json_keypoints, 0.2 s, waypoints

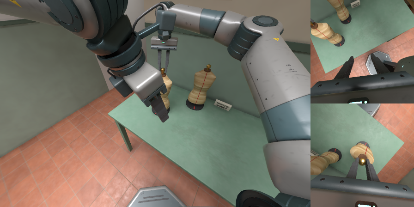R 722 -107 356, 0 0 -100, 27 96 0, 27. L 349 -30 428, 17 -31 -93, -87 -49 0, 68. Base. Camera 137 -8 666, 70 -6 -71, -9 -100 0
{"right": {"points": [721.7, -106.6, 476.4, 715.4, -129.6, 356.5, 727.8, -84.5, 356.3]}, "left": {"points": [327.9, 7.6, 540.1, 310.6, -51.1, 428.0, 387.1, -8.2, 428.0]}, "base": [0.0, 0.0, 0.000]}

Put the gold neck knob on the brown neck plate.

{"right": {"points": [720.9, -106.4, 471.9, 718.2, -116.6, 352.0, 723.6, -96.9, 351.9]}, "left": {"points": [327.5, 7.6, 540.2, 310.3, -51.1, 428.0, 386.8, -8.2, 428.1]}, "base": [-0.1, 0.0, 0.000]}
